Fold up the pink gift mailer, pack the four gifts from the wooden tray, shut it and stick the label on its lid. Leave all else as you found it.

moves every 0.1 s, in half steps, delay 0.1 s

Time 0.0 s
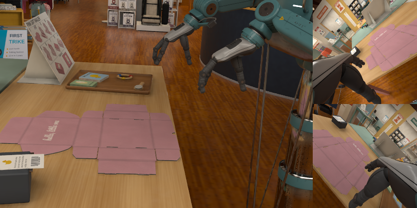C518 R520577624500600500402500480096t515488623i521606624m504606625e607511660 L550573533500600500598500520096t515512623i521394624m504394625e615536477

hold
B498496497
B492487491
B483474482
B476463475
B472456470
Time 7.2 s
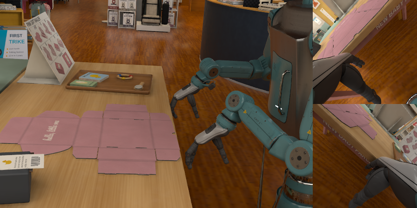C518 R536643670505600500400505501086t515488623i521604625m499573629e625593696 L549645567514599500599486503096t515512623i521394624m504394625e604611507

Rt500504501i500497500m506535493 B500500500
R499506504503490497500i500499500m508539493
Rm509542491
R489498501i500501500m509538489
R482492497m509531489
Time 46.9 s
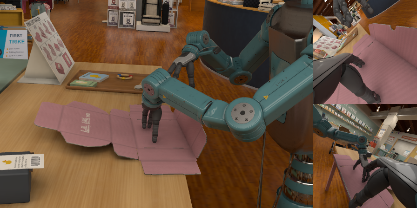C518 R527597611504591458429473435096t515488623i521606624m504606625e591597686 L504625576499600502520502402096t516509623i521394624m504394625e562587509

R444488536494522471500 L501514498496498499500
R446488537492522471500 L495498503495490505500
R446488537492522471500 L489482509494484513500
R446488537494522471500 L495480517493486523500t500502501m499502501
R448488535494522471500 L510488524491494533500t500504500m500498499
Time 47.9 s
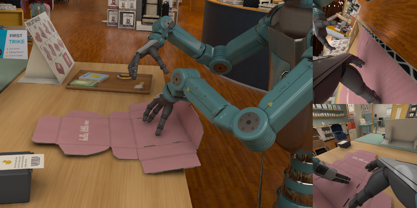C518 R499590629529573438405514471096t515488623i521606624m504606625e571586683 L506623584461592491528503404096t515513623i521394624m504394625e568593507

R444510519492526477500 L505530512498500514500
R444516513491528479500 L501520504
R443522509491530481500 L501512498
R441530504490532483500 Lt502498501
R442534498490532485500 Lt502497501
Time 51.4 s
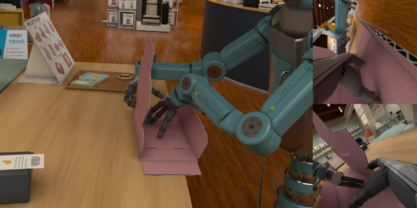C518 R501611618556531423418507443096t515488623i522604624m504607625e562588662 L507626587453587488528502404096t515512622i523390623m504394625e572596509

R530512502i499490502 Lt505494502i499503501
R506506500
R474496495i499495501m500497501 Li500501500
R448492491 Lt504494502
R438494491i499497501m500499500
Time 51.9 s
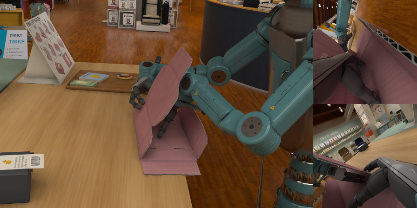C518 R503612618557530423418507443096t515488623i521595627m504606626e567593664 L507626587452587488528503404096t515513622i521395624m504394625e572596509

R442502492501504498500i499498500
R455508491504510495500i499499500m500501499
R465514490505514491500i499500500 Li500498499
R474516490505520489500 Lt503493502i500497499
R479512488505522489500i500501500
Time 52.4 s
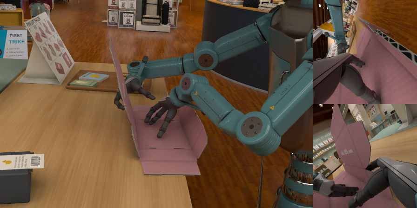C518 R490613616552529420415512449096t515488623i520595627m504606625e552577659 L507626587452587489528503404096t516513623i521396625m504394625e572596509

R488508492504516493500
Ri501501499
Ri501501499 Lt504493501
Ri501502499
Ri500500501 Li501499500
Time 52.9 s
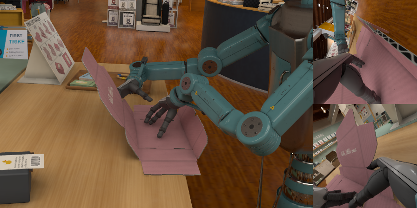C518 R488614614546529416411517457096t515488623i521596626m504606625e556583659 L507626587453587488528502404096t515512623i521394624m504394625e572596509

Ri500498501 Lt504493501
Ri500499500 Lt504495501
Lt504496500
Lt504497500
Li501501501
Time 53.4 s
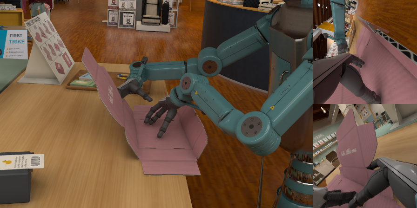C518 R488614614546529416411517457096t515488623i521597626m504606625e556583659 L507626587453587488528502404096t516511622i521393624m504394625e571596509

hold
Ri500499500 Li500502501
Ri500499501
Ri500498501
Ri500499500
hold
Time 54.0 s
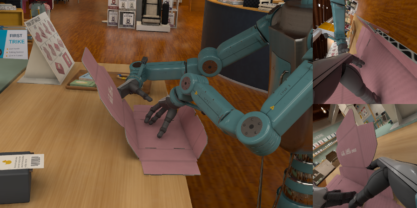C518 R488614614546529416411517457096t515488623i521597627m504606625e556583659 L507626587453587488528502404096t516512622i521394624m504394625e571596509

Ri501501500
L499512498502502499500
L503486490504504493500
L509450482506504485500
Ri500505499 L516418471509502477500t499500501
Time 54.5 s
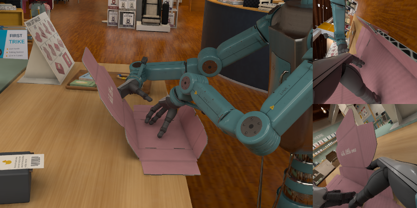C518 R488614614546529416411517457096t515488623i521597627m504606625e556583659 L507625586454588489527502404096t518510622i521394624m504394625e571595508

Ri500507498 L521408464509500469500t497503501
Ri500507498 L520424466509492467500t497503500
Ri500505498 L521446477511484470500t498502500
L521468485512478474500
L520482489511474476500
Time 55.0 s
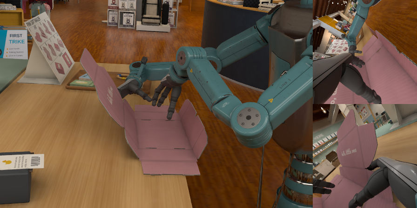C518 R488614614546529416411517457096t515488623i521604625m504606625e556583659 L513605579478597496532503405096t516512623i521395624m504394625e565588503

L521492491509472477500
Ri500504498 L522496496508470479500
Ri500505498 L521498498510470480500
L520498497510470480500
Ri500505498 L520498495510470480500
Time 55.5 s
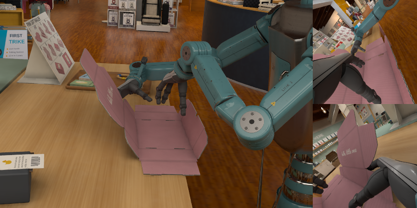C518 R488614614546529416411517457096t515488623i521604625m504606625e556583659 L520603577499600502557503418096t516512623i521395624m504394625e567591504

Ri500505498 L522498496510472480500
L522500496510472480500
L520498495510470480500
L521500493510470480500
L523498494509472482500
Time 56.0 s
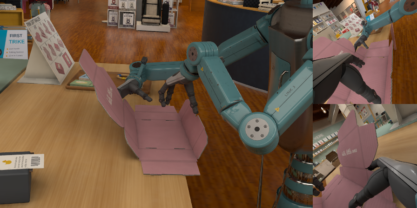C518 R488614614546529416411517457096t515488623i521607624m504606625e556583659 L526602576515598514577497436096t516512623i521395624m504394625e571595505

Ri501502499 L522500496509472482500
L522498496508470479500
L522500496508470479500
L522500496510472480500
L523502494510472480500
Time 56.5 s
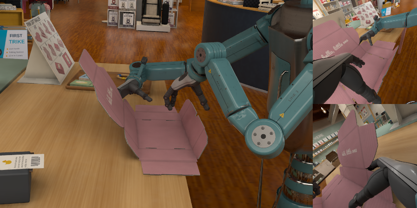C518 R488614614546529416411517457096t515488623i521605624m504606625e556583659 L533602576527592528590486459096t516512623i521395624m504394625e576599506

L523508494510472480500
L516534496506480487500
L505568497502490494500
L494578498
L488570499
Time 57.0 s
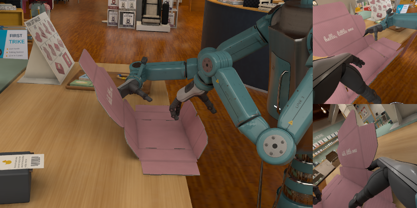C518 R488614614546529416411517457096t515488623i521605624m504606625e556583659 L537609575532586540594475477096t516512623i521395624m504394625e585604506

L487556501
L490542499
L494526498
hold
Ri500505498 Lt498497501m498497500
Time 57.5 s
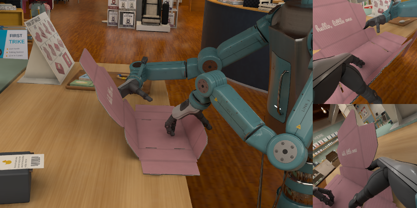C518 R488614614546529416411517457096t515488623i521605624m504606625e556583659 L535621575531586541594477477096t517515622i521395624m506396625e590606504

R498502499 Lt497496501m498496500
Ri500503499 Lm497495500
R499502502 Lt497495501m497494500
R508508517499506504500i500501500 Lt497496501m496493500
R517516534500514508500i500499500
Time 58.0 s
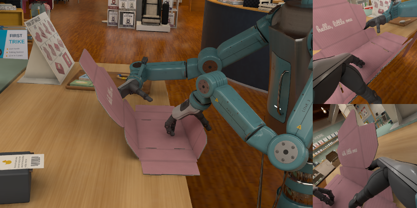C518 R488614614546529416411517457096t515488623i521608623m504606625e557583659 L534621575530586541595478477096t516513623i521395624m506397625e591606504

R522520546501516511500i500498501 Lt497497501m496492500
R522520548501514511500 Lt497497501m496491500
R519520549499514512500i500497501e549532531
R515518548498514516500 Lm496490499
R524504538498510514500 Lm495490499
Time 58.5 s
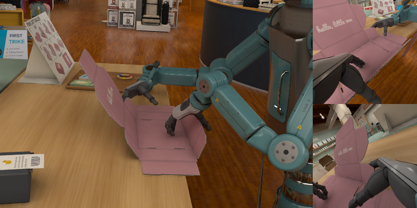C518 R493619625531533411405507470096t515488623i521606624m504606625e571595666 L535621575530586541595478477096t515512623i521395624m505397626e591606504

R539490524500506508500 Lm495489499
R551482504499502504500
R557480489 Lm495488498
R555484474 Lt499498500
R548488462 Lm495487498
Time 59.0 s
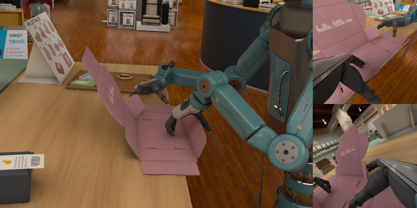C518 R504616630524534409403500475096t515488623i521607624m504606625e587603671 L535621575530586541595478477096t514512623i521395624m504396626e591606504

R537494450i500498501 Lt500499500m495487497
R525498443 Lt501501500m495486497
R508500442i500497500 Lt501502500m495485497
R497500453500500500500 Lt501502500
R496504501500506500500 Lt501501500m495485497
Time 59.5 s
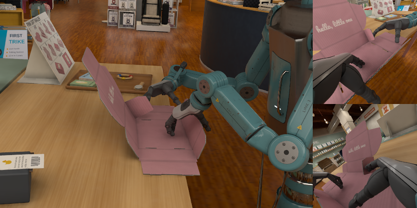C518 R513614617524534409403500475096t515488623i521605624m504606625e596608667 L535621575530586541595478477096t514511623i521395624m504396625e591606504

R499506554500512500500i500502500 Lm494484497
R501506584500514500500
R502506588500516500500i500501500 Lm494484497
R509508586500518500500 Lm494483496
R517508578500518500500
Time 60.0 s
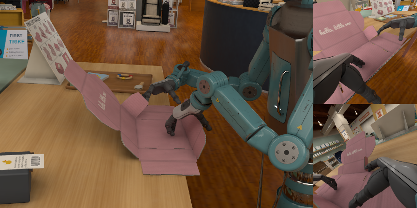C518 R513615629514535407401500485096t515488623i521605624m504607625e601608671 L535621575530586541595479477096t515513623i521395624m504395625e591606504

R539506546500518500500
R554504509500518500500
R537504471500512500500
R504502451498506499500
R470500460499508498500 Lm494488498
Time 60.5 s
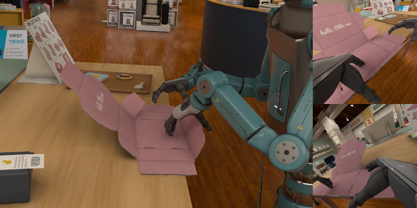C518 R522616637499535406400499501096t515488623i521605624m504607625e617609672 L535621575530586541595479477096t515512623i521395624m504391624e591606504

R449498481501516498500 Lm494489498
R445498490500526500500
R449500490500532500500 L501516498498500491500m495492499
R461500485500536500500 Lm495495500
R469500477500538500500e518510459 Lm495498501
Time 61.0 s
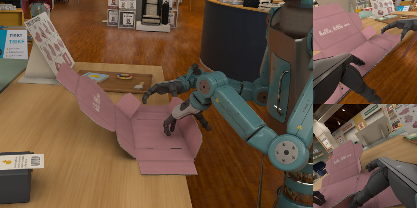C518 R512616631485534407401500516096t515487623i521605624m504607625e614611664 L534621575529586541595479477096t515512623i521395624m504386623e591606504

R481502465500538500500e526510451 Lm495500501
R490502455500536500500e529510434 Lm495502501
R503500445500526500500t501502501e531506436 Lm495503501
R514498444500514500500e528502454 Lm495505501
R513502462500506500500e520500474 Lm495506501
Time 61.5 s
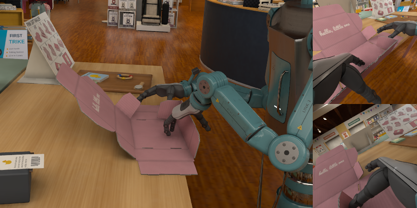C518 R506616622455534417412500548096t515488623i521605624m504607625e620614650 L534621575529586541595480477096t515512623i521395624m504386624e591606504

R504502485e507500490 Lm496507502
Re501500498 L504516499m496508502
R499504498 Lm496509503
Rt500499500 Lm496510503
R498504501500498500500 Lm496511503
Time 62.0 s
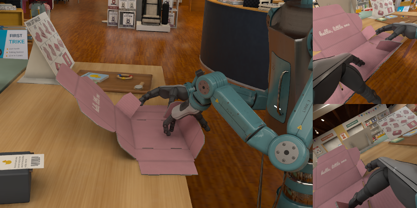C518 R507615617452534419414499550096t516489623i522607624m504607625e623614647 L534621575529586541595480477096t515512623i521395624m504388624e591606504

R493502519499484504500t500498499e482492586 Lm496512503
R487500540500470508500i499498500e461474657 Lm496512503
R483500551500468508500t499498499e450454669 Lm496512503
R485500552498472508500i500500501e451446636 Lm496512503
R485500552500472506500i500501500e453452593 Lm497513503
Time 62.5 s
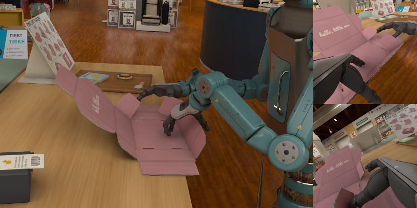C518 R505615625467532411406494533096t516488623i521605624m504607625e616609672 L533621575528586541595480477096t515513623i521395624m504390625e591606504

R482498555502470507500e453468549
R480494548508470509500e454478524 Lm497514502
R481492538517472507500 Lm497514502
R485494525527480501500
R487496515532488497500
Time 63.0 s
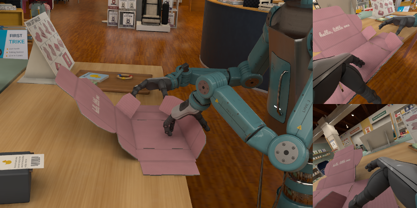C518 R502615637489539408401487506096t515487622i521605624m504607625e603600687 L534621575529586541595480477096t515513623i521395624m504394625e591606504

R489498509535492495500
R489498503535494495500 Lt499499500
R489498501535496495500
R489500501537496496500 Lt499499500
R489500501537496496500
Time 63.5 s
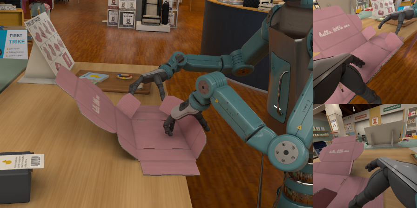C518 R499615640497566425400491496096t515487622i521605624m504607625e595590696 L534621575529586541595479477096t515512623i521395624m504395625e591606504

R490500499535498495500
R490500499535498495500 Lm497509503
R490500499535496495500 Lt500501500
R487500501535496493500
R488500499537496494500 Lm497508502
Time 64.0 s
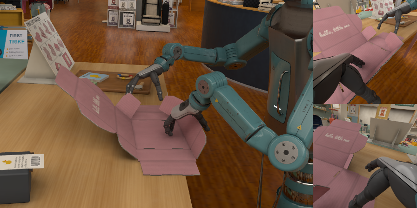C518 R497616641502587451400498491096t515487622i521605624m504607625e586584697 L533621575529586541595480477096t515513623i521395624m504395626e591606504

R490500499537496496500
R490502499535496495500 Lt501498501
R490502499535496495500 Lm497507502
R488502499535496495500 Lm497507501
R490508499534498497500
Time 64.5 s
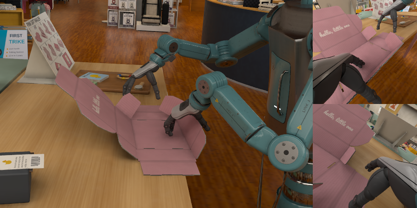C518 R494617642508598482401506489096t515487622i521605624m504607625e576581693 L534621575529586541595480477096t516513623i521395624m504395626e591606504

R492514500530498496500 Lm497506501
R496524499522498496500
R501536498 Lt499499500
R508534500
R516522502 Lm497506501
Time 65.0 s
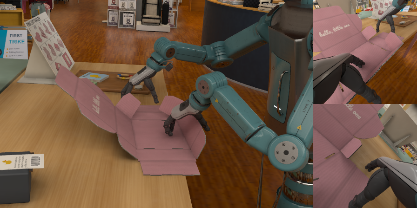C518 R493623643511599502401511489096t515487622i521605624m504607625e570581687 L534621575529586541595479477096t516512623i521395624m504395625e591606504

R520510504500502500500 Lm497505501
R522504504500506500500 Lt500501500
R523504507500508500500
R525504507498508499500m500498501
R525504507499510498500 Lm497504502
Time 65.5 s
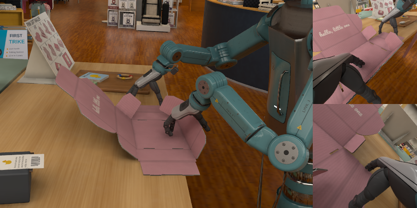C518 R499624644509600501401509493096t515487622i521606624m504609624e575583690 L534621575529586541595479477096t515513623i521395624m504395625e591606504

R523504507501510496500m500496501
R523506507501510496500t500501501m499494502
R525506507501510498500m499493502 Lm496502502
R519506507 Lt500498501
R509506505m498493501 Lm496499501
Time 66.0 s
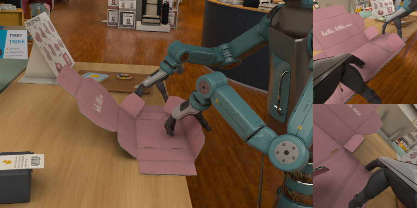C518 R505624645508600500400508501096t515488623i521606624m505609625e579583693 L534621575529586541595479477096t515513623i521395624m505398626e591606504

R499498502499502496500m498493501 Lm496498501
R493484502m498492501 Lm495497501
R496466501 Lm495495500
R504450499e489478509 Lm495494500
R508456500m501503500 Lm495493499
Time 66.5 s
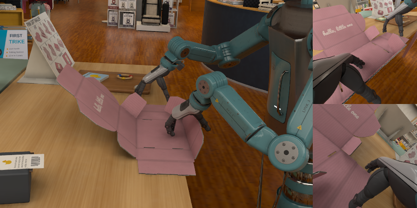C518 R505619646510599500401510502096t515488623i521606624m503601626e579582694 L534621575529586541595479477096t515512623i521395624m505399626e591606504

R504480501m501505499 Lm495492499
Lm495491499
Lm495491499
Lm495490499
Lm494489499
Lt500501500m494488499
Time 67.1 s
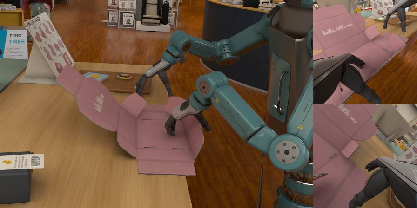C518 R506615646510599500401510502096t515488623i521606624m504606625e578580695 L535621575530586541595479476096t515512623i521395624m504397626e591606504

Lm494488498
Lm494487498
Lm494486498
hold
Lm494485497
hold
Lm494484497
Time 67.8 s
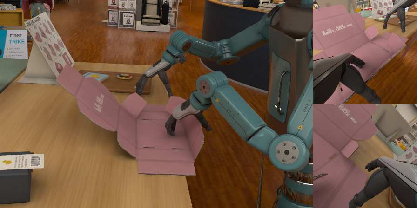C518 R506615646510599500401510502096t515488623i521606624m504606625e578580695 L535621575530586541595479476096t515512623i521395624m504397626e591606504

Lm495484497
Lm495483497
hold
Lm494482496
Re503518488
R496502499e508540471 Lm495483496
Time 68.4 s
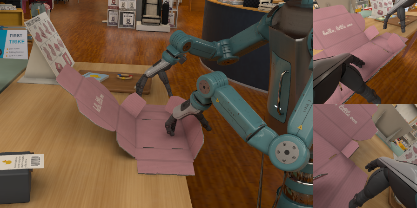C518 R506615646510599500401510502096t515488623i521606624m504606625e578580695 L535621575530586541595479476096t515512623i521395624m504395625e591606504

Re512552460 Lm495483496
Re511552453 Lm495483496
Re512552449
Re510548445
Re508538450
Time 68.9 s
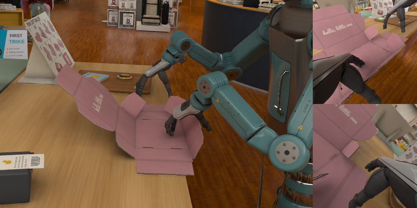C518 R506615646510599499401510502096t515488623i521606624m504606625e580592684 L535621575530586541595479476096t515512623i521395624m504393625e591606504

hold
Lm495485497
R498502501
hold
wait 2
R504504509488502507500t500508501i500492502m500495500 Lm495486498
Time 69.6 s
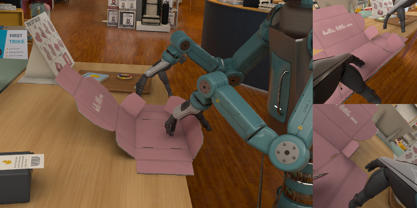C518 R506615646510599500401510502096t515488623i521606624m504606625e581597678 L535621575530586541595479476096t515512623i521395624m504393625e591606504

R509506521474504511500
R511506526469504514500m500495500
R510504524468504516500i500499500m500499500
R512504524468506516500t500506501i500496500m500498500
R512506524468506516500t500500501i500499500m500497500
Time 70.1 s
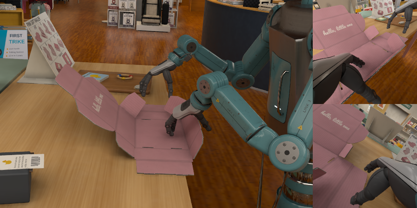C518 R509615650498597476400499504088t515497624i521598626m504601625e594600682 L535620575529586541595479477096t515512623i521395624m504393626e591606504

R510506524468504516500t500499500e561516497
R510506522469504514500m500498500e557516491
R512506522469506514500 Lm494486496
R512508524469506514500
R510508524469504514500
